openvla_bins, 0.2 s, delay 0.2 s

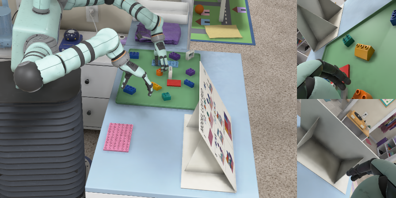R -41 -35 1634, -3 81 59, 95 20 -23, 81, tips 13 -10 103, 18 89 104, 3 90 105. L 53 -151 2179, -3 81 59, -45 -54 71, 46, tips 13 -10 104, 18 -68 105, 3 -69 105. Base. Camera 1204, 3 -81 -59

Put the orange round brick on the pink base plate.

128 128 128 128 128 128 255 128 128 128 128 128 128 128 128 128 128 132 130 128 128 128 145 128 128 128 128 128 128 128 128 128 128 128 128
